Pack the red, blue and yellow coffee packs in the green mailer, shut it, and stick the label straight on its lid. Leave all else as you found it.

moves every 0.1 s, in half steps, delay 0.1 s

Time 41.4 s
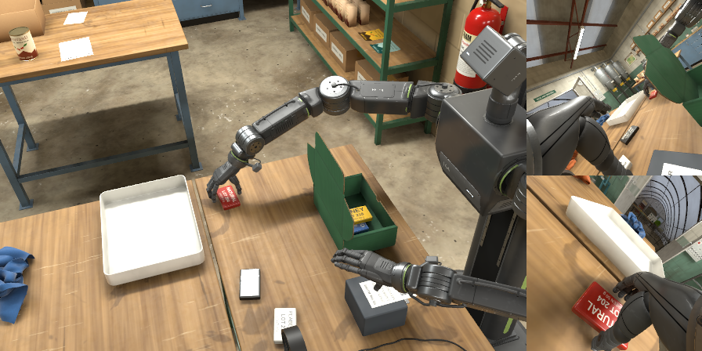C540 R448770554500600500406500466071t512498605i518581605m503581605r490582602l477581589e536709593 L533736446454581535571558460080t513520598i517402600m503401600r490400597l477406581e638706393

Ri500495500m500495500r500495500l500495502
Rt500503500i500495500m500495500r500495500l500495501
Rt500503500i500495500m500495500r500495500l499495500
Rt500503500i500495500m500495500r500495500
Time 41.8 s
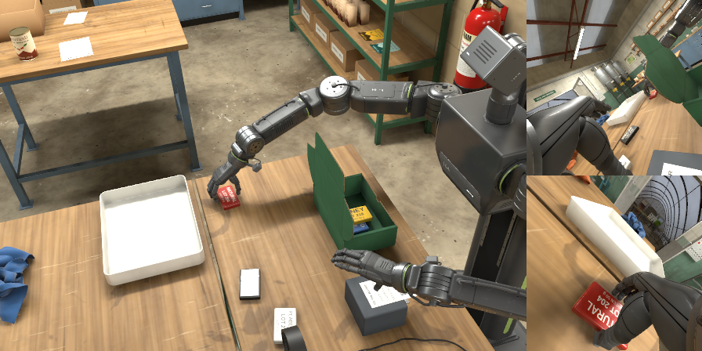C540 R448770554500600500406500466059t513502605i518574605m503574605r490575602l478573592e536709593 L533736446454581535571558460080t513520598i517402600m504401600r490400597l477406581e638706393

Rt500503500i500495500m500495500r500495500l499497500
Rt500503500i500495500m500495500r500495500l500495500
Rt500499500i500495500m500495500r500495500l500495500
Rt500502500i500499500m500501500r500495500l500498500
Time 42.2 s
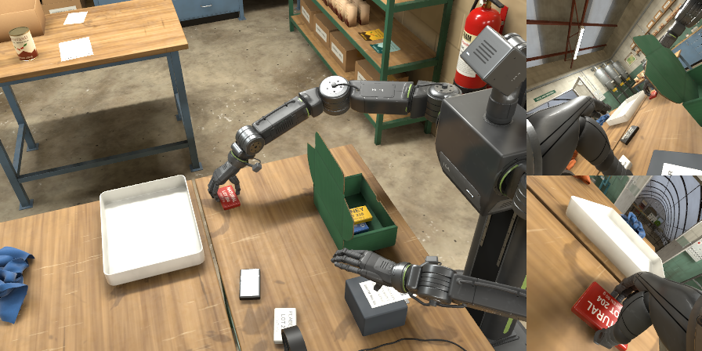C540 R448770554500600500406500466053t513504605i518569605m503569605r490569602l477567592e536709593 L533736446454581535571558460080t513520598i517402600m504401600r490400597l477406581e638706393

Rt500509500i500498500m500501500r500497500
Rt500515500i500497500m500499500r499500500
R502484499i500496500
R502458499t500513499i500494499m500496499r500499500l500498500
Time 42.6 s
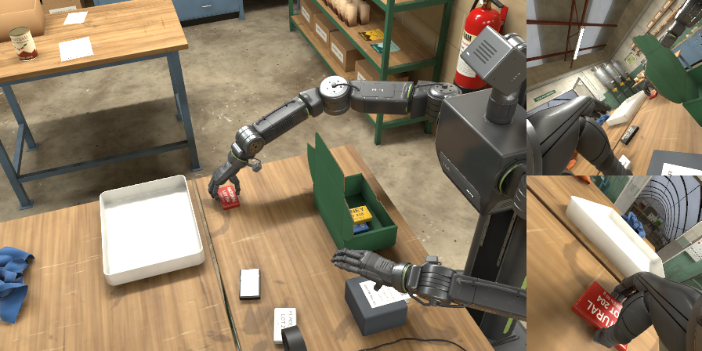C540 R448770554500600500406500466051t513505605i518569605m503569605r489569602l477567592e536709593 L533736446454581535571558460080t513520598i517402600m504401600r490400597l477406581e638706393

R505426497i500493499
R511398492t499512499
R519380485
R525370480e508432511
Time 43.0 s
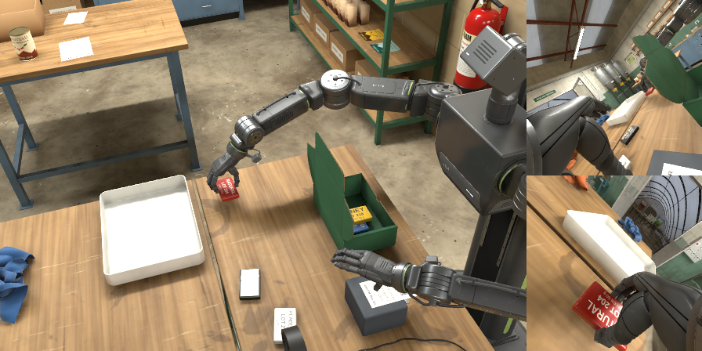C540 R449759553500600500406500466051t513505605i518569605m503569605r489569602l477565592e537704594 L533736446454581535571558460080t513520598i517402600m504401600r490400597l477406581e638706393

R527376479
R524394480
R517426486
R510458493
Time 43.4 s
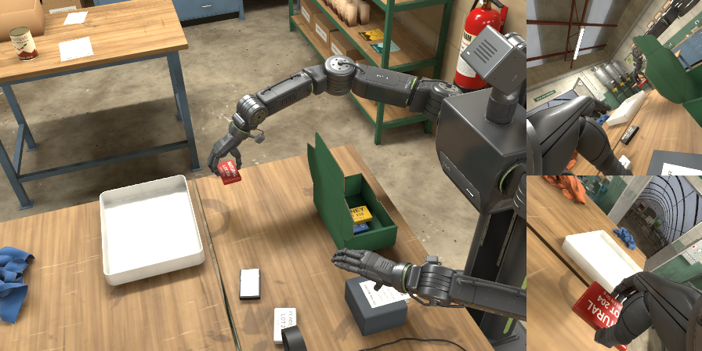C540 R452739549500600500406500466051t513505605i518569605m503569605r489569602l477565592e539694597 L534736446454581535571558460080t513520598i517402600m504401600r490400597l477406581e638706393

R505482497
hold
hold
hold
B497499500
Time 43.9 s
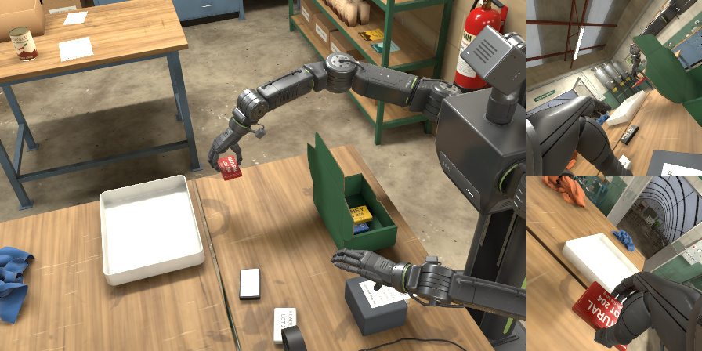C540 R453736549500600500406500466051t513505605i518569605m503569605r489569602l477565592e539691597 L533736446454581535571558460080t513520598i517402600m504401600r490400597l477406581e638706393

B488497500
B476493500
B463489500
B452485499
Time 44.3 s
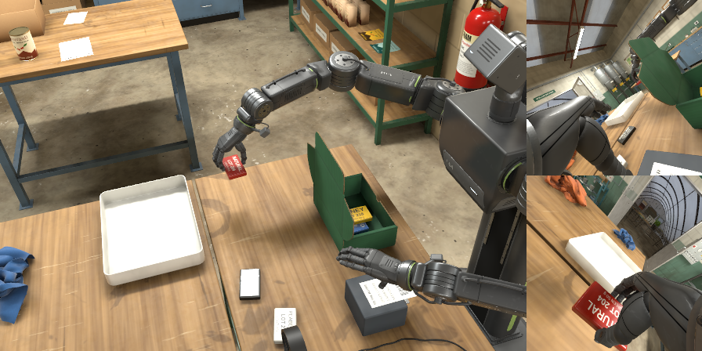C540 R458737551500600501406501466051t513505605i518569605m503569605r489569602l477565592e543691600 L539737449454581536571558460080t513520598i517402600m503401600r490400597l477406581e643706395

B444483499
B439481499
B438481500
B439481500
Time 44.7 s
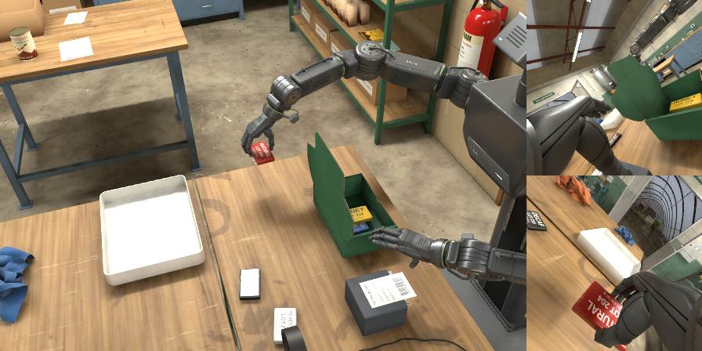C540 R480736566500600500406500466051t513505605i518569605m503569605r489569602l477565592e563691612 L560736463454581535571558460080t513520598i517402600m504401600r490400597l477406581e662706408

B443483499
B449484499
B458487500
B470491500
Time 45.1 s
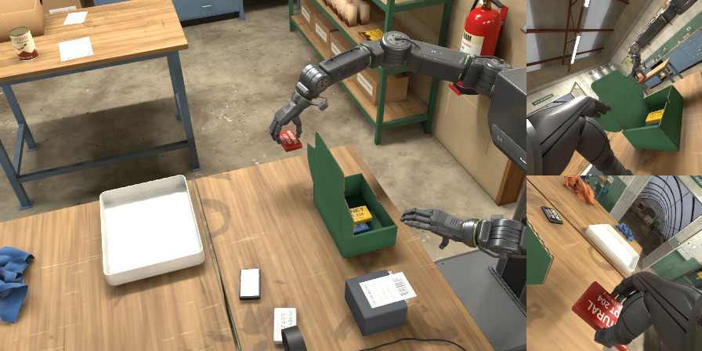C540 R500736580500600500406500466051t513505605i518569605m503569605r489569602l477565592e584692626 L580736476454581535571558459080t513520598i517402600m504401600r490400597l477406581e682706421

B483495500
hold
hold
hold
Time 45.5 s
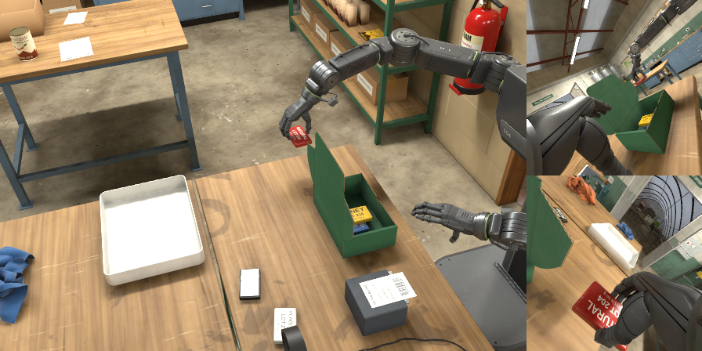C540 R505736583500600500406500466051t513505605i518569605m503569605r489569602l477565592e591692630 L585736480454581535571558460080t513520598i517402600m504401600r490400597l477406581e690706426

hold
hold
hold
hold
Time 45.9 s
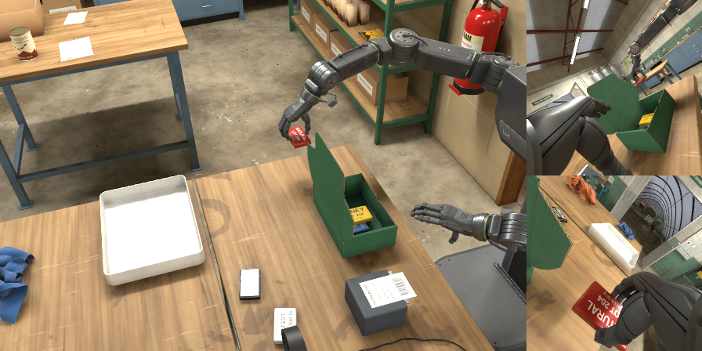C540 R505736583500600500406500466051t513505605i518569605m503569605r489569602l477565592e591691630 L585736479454581535571558460080t513520598i517402600m504401600r490400597l477406581e690706426

hold
hold
hold
R525500491
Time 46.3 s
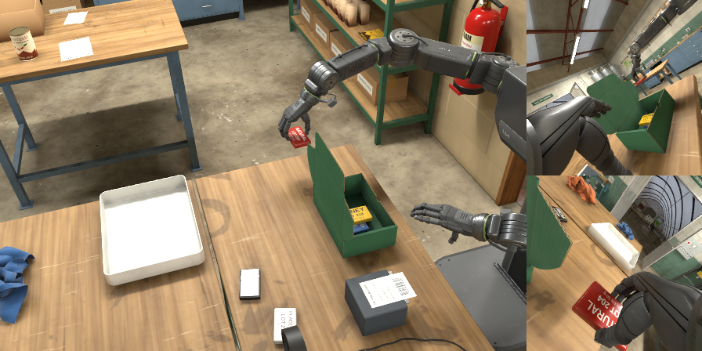C540 R505736583500600500406500466051t513505605i518569605m503569605r489569602l477565592e591692630 L585736479454581536571558460080t513520598i517402600m504401600r490400597l477406581e690706426

R549506481
R578510463498502501500
R597512448
R602514431
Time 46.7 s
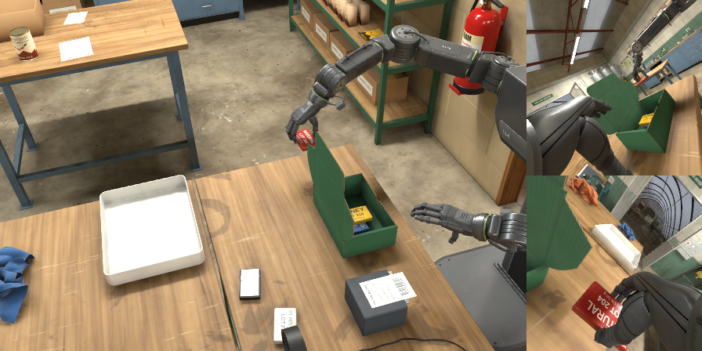C540 R513737579500600500406500467051t513505605i518569605m503569605r489569602l477565592e593690634 L585736479454581536571558460080t513520598i517402600m504401600r490400597l477406581e690706426

R598514417499504498500m500497500r501498499e502482495
R586516403e493478470
R573512392499504498500
R561514385
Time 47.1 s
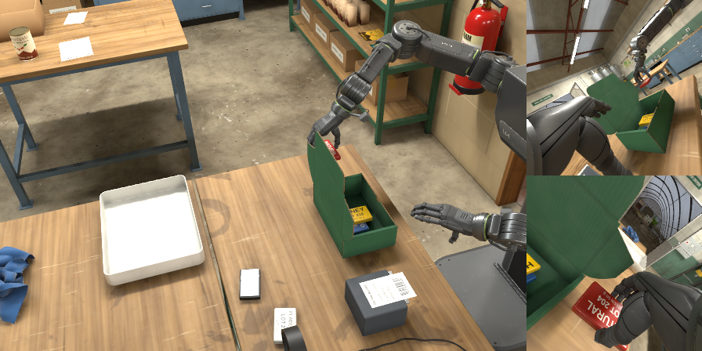C540 R528740565500600500405499469051t513506605i518569605m503569605r490569602l477565592e594688636 L585736480454581536571558460080t513520598i517402600m504401600r490400597l477406581e690706426

R551512379500504500500
R544512376
R539514374500504500500e479494393
R535514376
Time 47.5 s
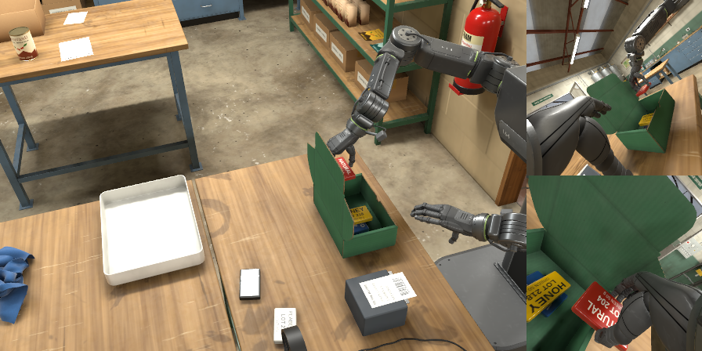C540 R536742545500600500404500471051t513506605i518569605m503569605r490569602l477565592e590686623 L585736479454581535571558460080t513520598i517402600m504401600r490400597l477406581e690706426

R530514379
R524514398500502500500
R518512420
R510506451
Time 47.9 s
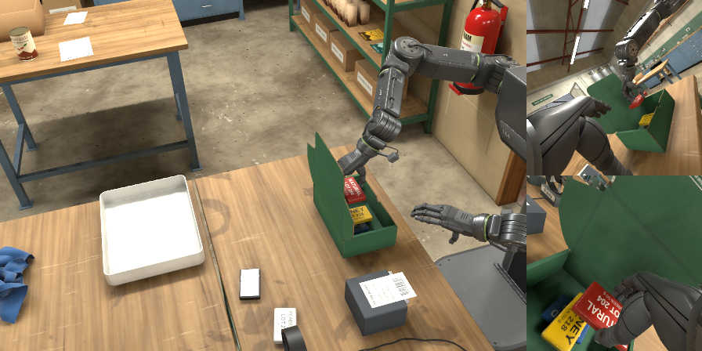C540 R540745526500600501404500472051t513506605i518569605m503569605r490569602l477565592e588686605 L585736479454581536571558460080t513520598i517402600m504401600r490400597l477406581e690706426

R506502478
hold
hold
hold
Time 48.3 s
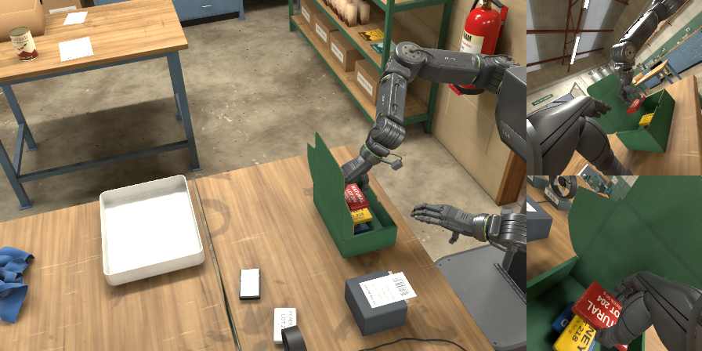C540 R541746521500600500404500472051t513506605i518569605m503569605r490569602l477565592e588687599 L585736479454581536571558460080t513520598i517402600m504401600r490400597l477406581e690706426

hold
hold
hold
R500498504
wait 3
R502524504500502500500
R502550504e495522491
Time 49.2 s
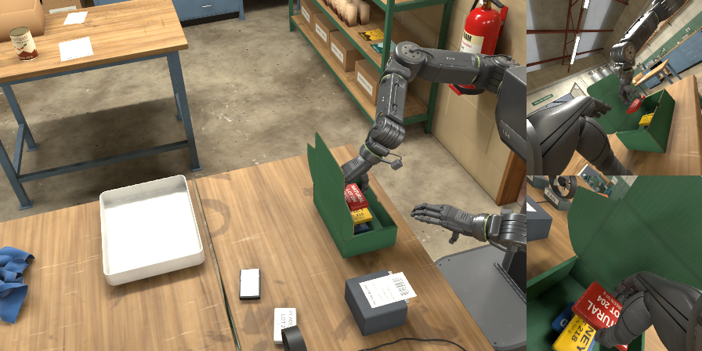C540 R541746521500600500404500472051t513506605i518569605m503569605r490569602l477565592e588687600 L585736479454581536571558460080t513520598i517402600m504401600r490400597l477406581e690706426

R502570504e494532489
R501574502e494536489
R501564502e495534491
R503548501e497524490
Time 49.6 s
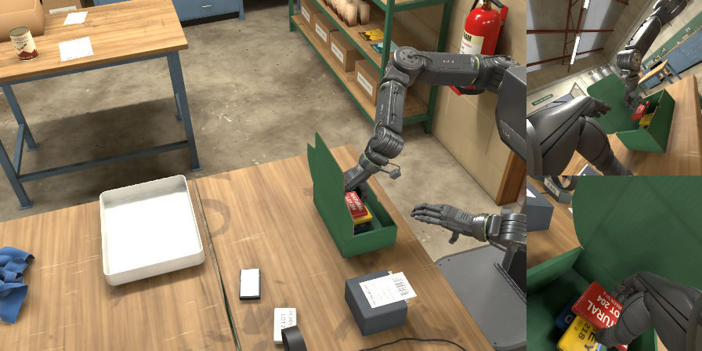C540 R541755522500600501404500473051t513506605i518569605m503569605r490569602l477565592e587692598 L585736479454581536571558460080t513520598i517402600m504401600r490400597l477406581e690706426

R504528503e498518496
Re499510498
hold
hold
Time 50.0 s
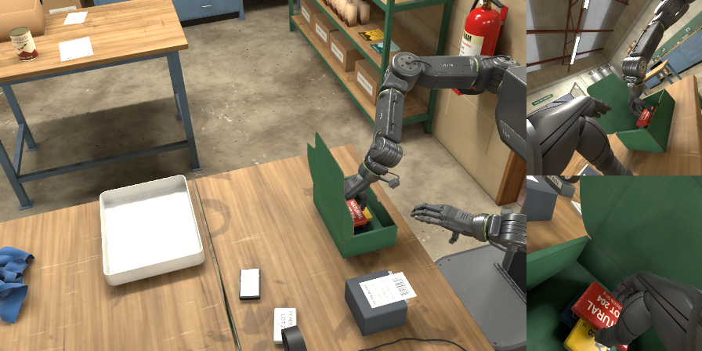C540 R541762521500600500404500473051t513506605i518569605m503569605r490569602l477565592e586695598 L585736479454581536571558460080t513520598i517402600m504401600r490400597l477406581e690706426

hold
Rt500509500i500495500r500499500 L503488505507496496500t500497502i501506503m500502502r500504502l499506504
R501496502t500503500i500498500m500499500 L506474506514490492500t500491505i501517505m500508505r500509505l499512508
Rt500499500i500501500m500501500r500501500l500501500 L507458508526484488500t500488505i500519504m500512505r500513505l500513508
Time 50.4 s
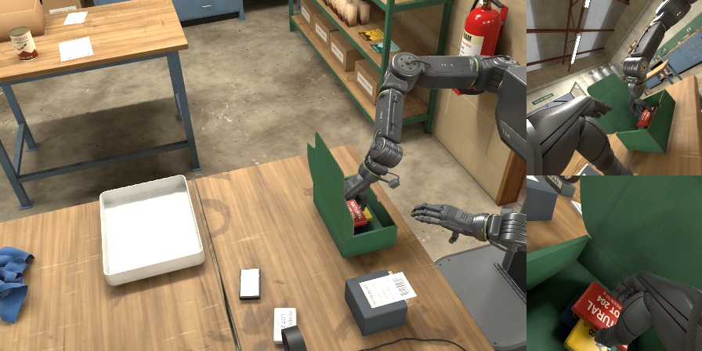C540 R541762521500600500404500473051t513505605i518569605m503569605r490569602l477565592e586695598 L585735479454581537572558461080t513519599i518405602m504402601r490402598l477410584e690706426

R501490502t500499500i500501500m500502500l500502500 L507448510533480485500t500487505i500512502m500513504r500512503l500510505
R502468504t500499500i500502500m500502500r500503500l500503500 L508444511536476483500t500487502i500507500m500511501r500510501l500510503
R502442504498500501500t500498500i500503500m500503500r500503500l500503500 L508444511538476482500t500491501i500509500m500511500r500511501l500510502
R511414503492498511500t500495500i500508500m500507500r500508500l500507500e507454521 L507448508539474484500t500493500i500513500m500512500r500513500l500511501
